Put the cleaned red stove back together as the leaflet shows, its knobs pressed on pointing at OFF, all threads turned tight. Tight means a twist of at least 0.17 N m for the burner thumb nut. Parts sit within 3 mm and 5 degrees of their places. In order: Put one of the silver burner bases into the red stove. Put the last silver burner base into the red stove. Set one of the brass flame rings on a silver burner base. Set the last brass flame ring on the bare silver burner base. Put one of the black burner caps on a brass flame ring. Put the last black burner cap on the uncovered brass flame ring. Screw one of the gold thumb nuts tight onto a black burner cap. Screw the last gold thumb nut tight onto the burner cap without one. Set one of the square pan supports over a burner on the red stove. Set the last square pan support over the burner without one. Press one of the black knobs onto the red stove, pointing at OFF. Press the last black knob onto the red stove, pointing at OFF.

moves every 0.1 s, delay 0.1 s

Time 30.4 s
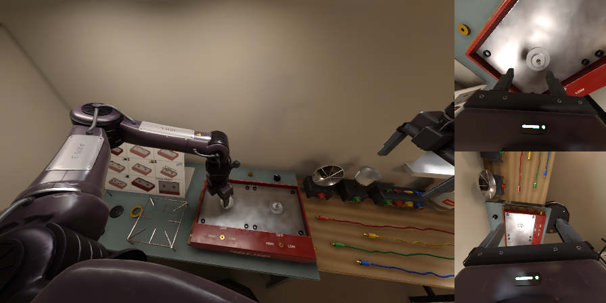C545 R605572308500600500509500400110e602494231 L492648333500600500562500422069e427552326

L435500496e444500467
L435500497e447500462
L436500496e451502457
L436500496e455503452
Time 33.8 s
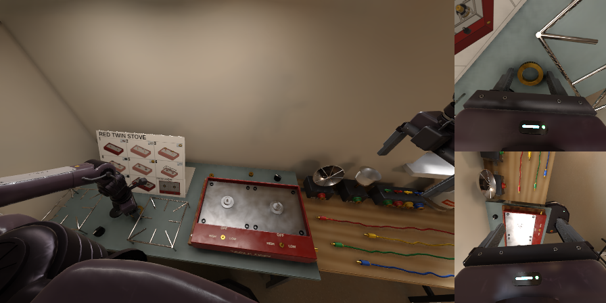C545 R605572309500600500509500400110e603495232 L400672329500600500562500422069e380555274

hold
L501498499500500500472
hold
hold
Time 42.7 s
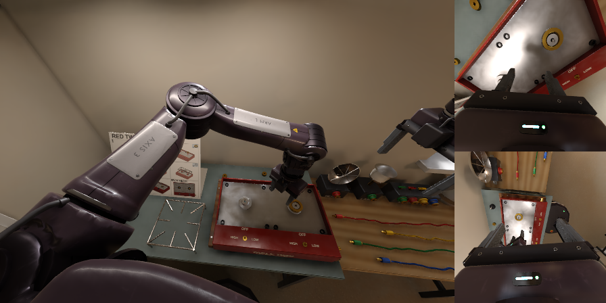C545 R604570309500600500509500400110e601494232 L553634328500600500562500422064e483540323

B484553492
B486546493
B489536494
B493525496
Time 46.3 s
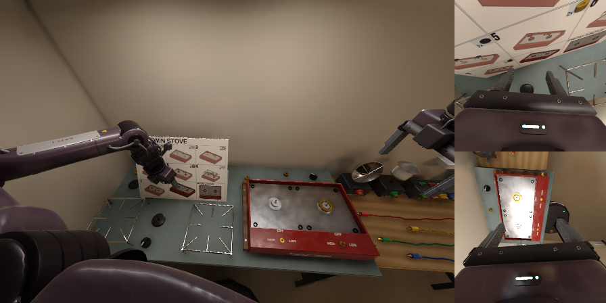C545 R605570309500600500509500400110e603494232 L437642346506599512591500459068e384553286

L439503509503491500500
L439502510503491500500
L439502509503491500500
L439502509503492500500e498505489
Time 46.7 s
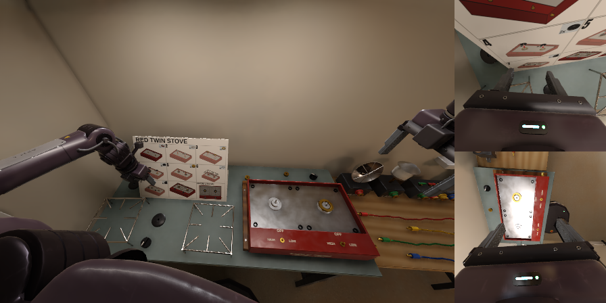C545 R605570309500600500509500400110e603494232 L413643350505599516595500470068e379557273

L441503511502492500500e500504497
L450502520502492500500
L461501532502493500500
L479501546502494500500
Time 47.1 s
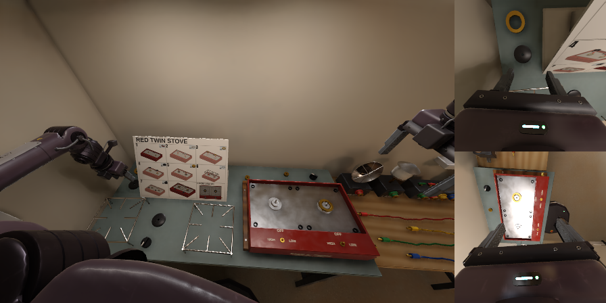C545 R605570309500600500509500400110e603494232 L384645357504598520599499484068e379558272

L495504555502494501500
L503516553502495501500
L504528544502496501500
L504528527e527513538
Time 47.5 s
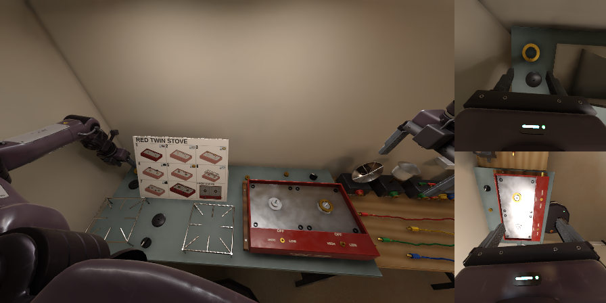C545 R606571309500600500509500400110e603494232 L378649379502597523600500493068e388552294

L503520512501499500500e516517521
L502511502e508510510
hold
hold
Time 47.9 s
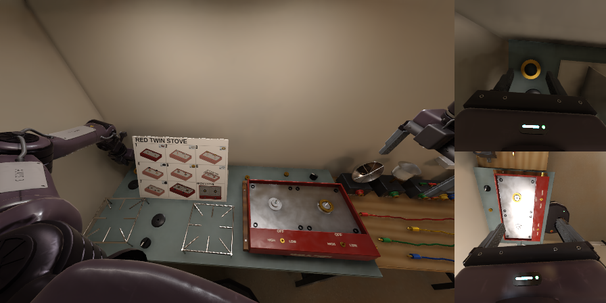C545 R605570308500600500509500400110e603494231 L378658387501597523600500495068e396556304

hold
hold
hold
hold
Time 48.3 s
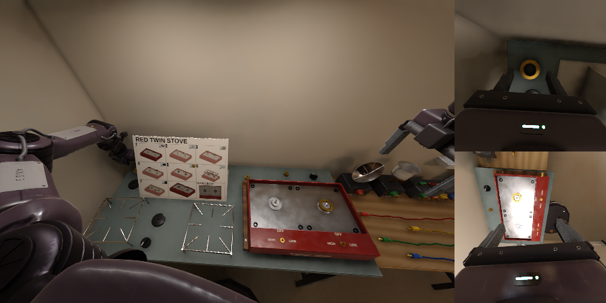C545 R605570309500600500509500400110e603494232 L379658387501597524600500495068e396556304

L501498497
hold
hold
L501499499
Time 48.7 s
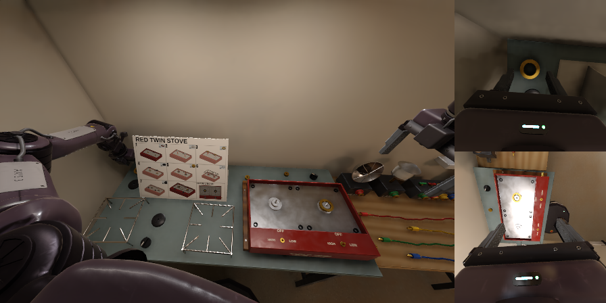C545 R605570309500600500509500400110e603494231 L379658387501597524600500495068e395556304

hold
L501502499
L501507498
L501514498
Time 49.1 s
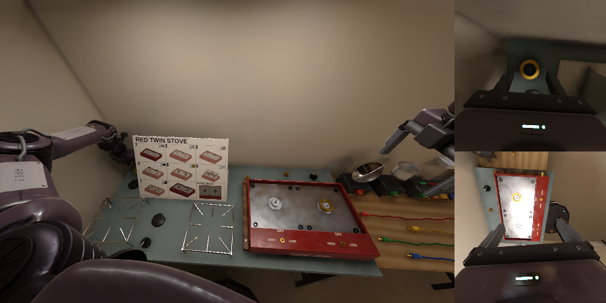C545 R605570309500600500509500400110e603494232 L379659387501597524600500495068e396556304

L500522499
L500523499
L501518499500500500500
L501510499
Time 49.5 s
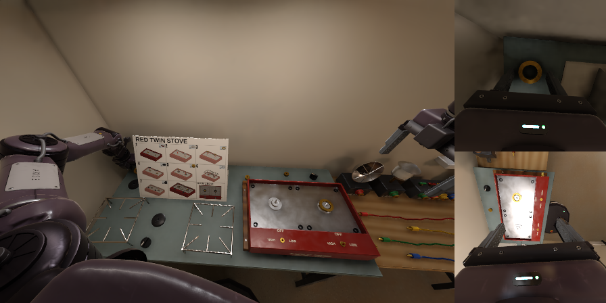C545 R605570309500600500509500400110e603494231 L379668387501597524600500495068e399561307

hold
hold
hold
L501499498500500500473
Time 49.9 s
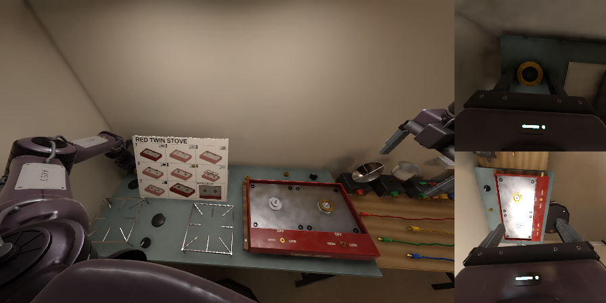C545 R605570309500600500509500400110e603494231 L379671387501597524600500495068e400563308

hold
hold
hold
L500498499
hold
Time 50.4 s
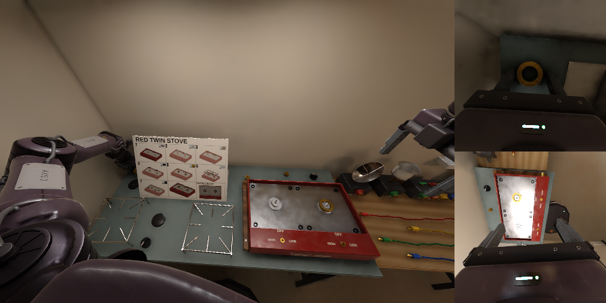C545 R605570309500600500509500400110e603494231 L379671387501597524600500495059e400563308

hold
hold
L501498498
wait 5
L500497499
hold
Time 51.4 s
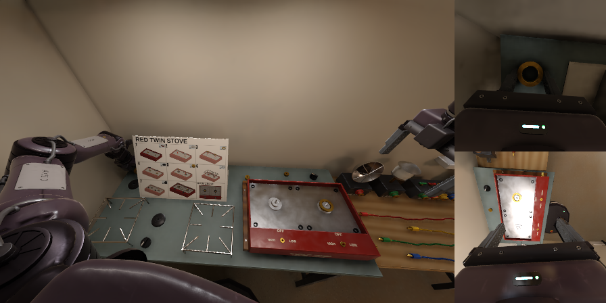C545 R605570309500600500509500400110e603494231 L379671387501597524600500495052e400563308

hold
hold
L501489496
L501478492
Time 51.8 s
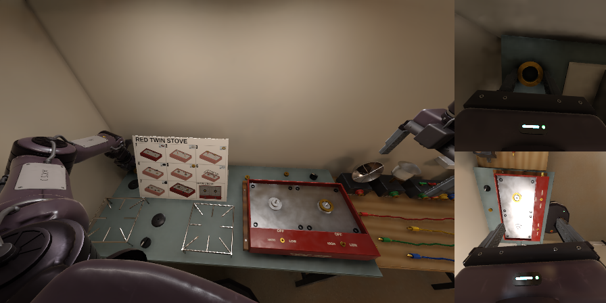C545 R605570309500600500509500400110e603494231 L379670387501597523600500495052e400563308

L499465480500501500500
L499456467500502500500
L498454457500503500500
L499458451500503500500
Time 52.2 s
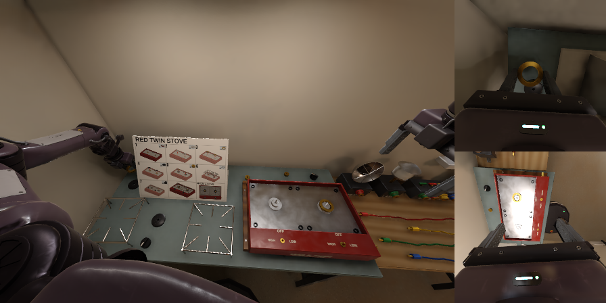C545 R605570308500600500509500400110e603494231 L378654377501597524600500493052e389555295

L500472444500504499500
L504486441499504499500e484507443
L518494451499504500500e491507455
L536498464499505500500e497507470
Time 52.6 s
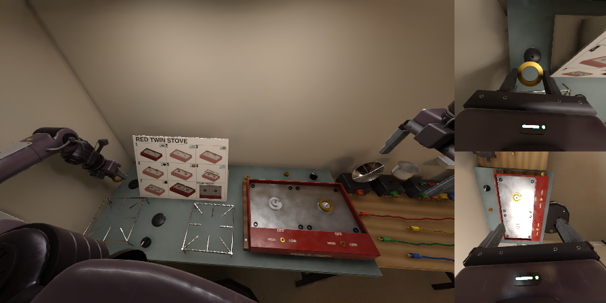C545 R605570309500600500509500400110e603494232 L380644354503597524599500488052e379555269

L552500478500505500500
L562500489500505500500
L565500491499505500500
L565499492500505499500e502500519
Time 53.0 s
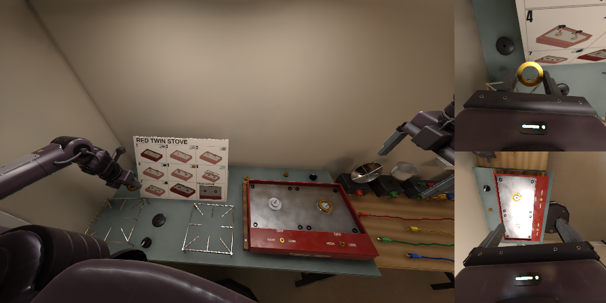C545 R605571309500600500509500400110e603495233 L403645346504597523598501480052e378558261

L564499491500506499500
L564498491500506500500
L564498492500505500500
L565499493500505500500
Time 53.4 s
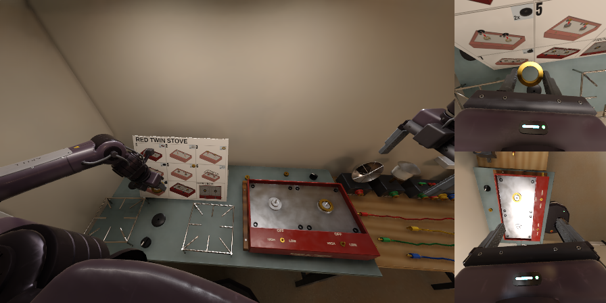C545 R605570309500600500509500400110e603494232 L428644344506597523596500473052e379555272

L565499492500506499500
L565499492500506499500
L564499492500506500500e538490558
L564499492500505500500
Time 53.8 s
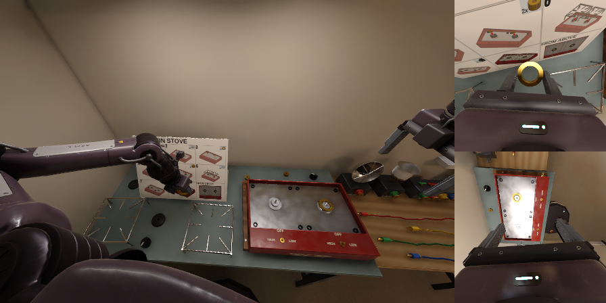C545 R605570309500600500509500400110e602494232 L456644341508597522594500465052e388553294

L564498493500505500500
L565499491500505500500
L565498492500505499500e561497541
L564499492500505499500e563497533
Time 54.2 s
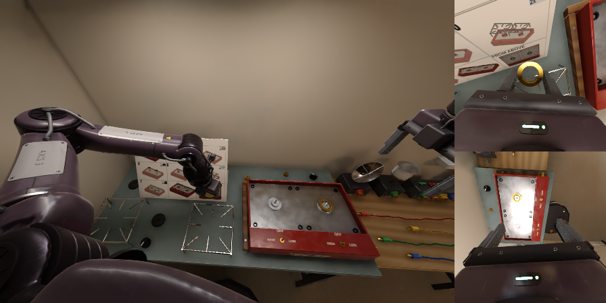C545 R605570309500600500509500400110e602494232 L488644337510597521590500457052e409550317

L564499492500505500500e564501525
L564499492500505500500e564504518
L564499492500504499500e564503512
L564498492501504499500e563504506
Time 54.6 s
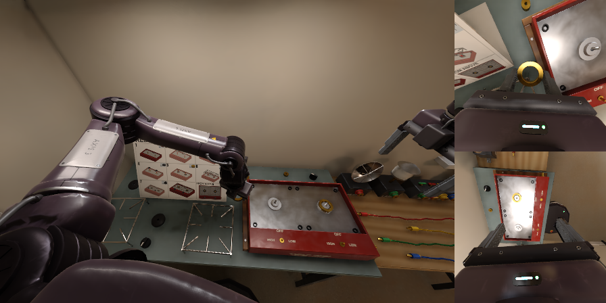C545 R605570309500600500509500400110e602494231 L517644335511597520587500451052e437550329

L563498492e563504500
L560499492500503500500e560504495
L552503493e551506492
L542506495500502499500
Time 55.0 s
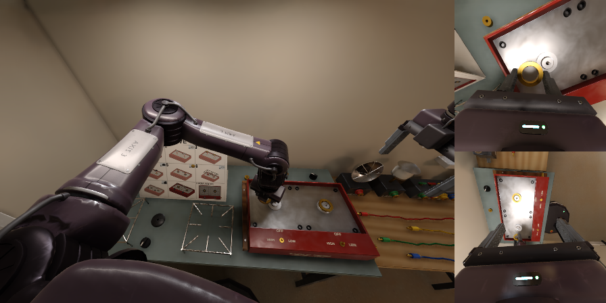C545 R605570309500600500509500400110e602494231 L544645332512597520585501447052e464551329

L524513497
L508516499
L500511500
hold
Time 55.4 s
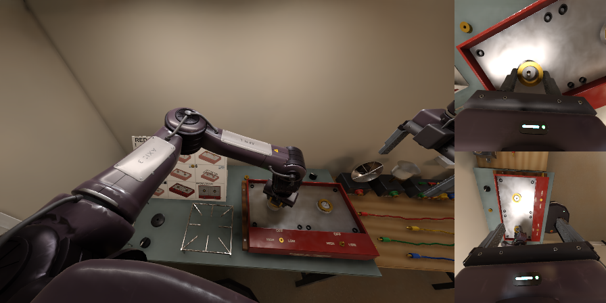C545 R605570309500600500509500400110e601494232 L553650331513597520584500446052e476555326

hold
hold
hold
hold
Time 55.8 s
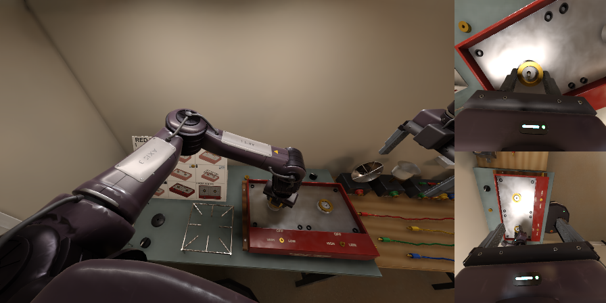C545 R605570309500600500509500400110e602494231 L554651331513597520584500446052e476556326

L497499500
L496500500
hold
hold
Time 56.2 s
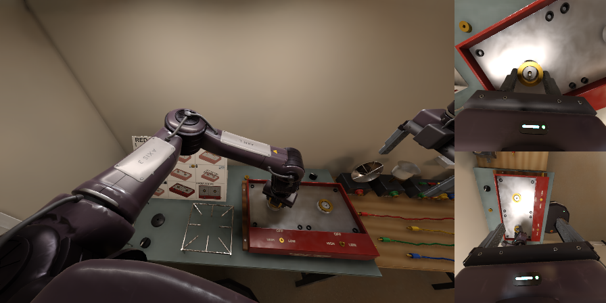C545 R605570309500600500509500400110e602494231 L553651331513597520584500446052e476556326

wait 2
L499501500
L499503500
L498504499
L498504499
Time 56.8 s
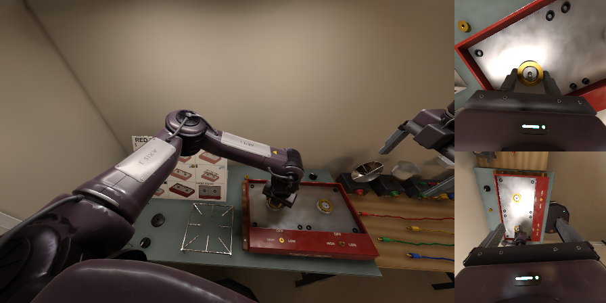C545 R605570309500600500509500400110e602494231 L553652331513597520584500446052e476557326

L498505499
L499504499
L499502499
hold
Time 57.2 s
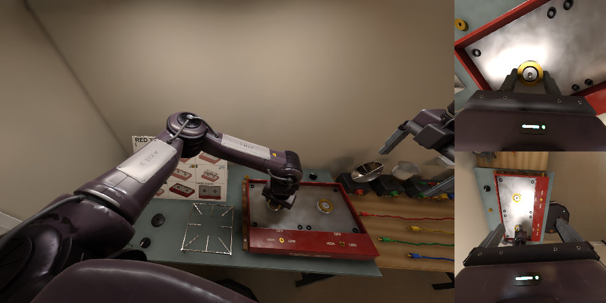C545 R605570309500600500509500400110e602494231 L553654331513597520584500446052e476558326

hold
hold
L499499500500500500511
hold
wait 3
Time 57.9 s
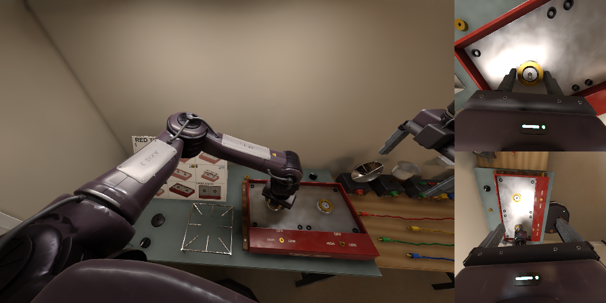C545 R605570309500600500509500400110e602494231 L553654331513597520584500446063e476558326

hold
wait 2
L498490499
L494481499500500500508
L481479500500498500500e484486506
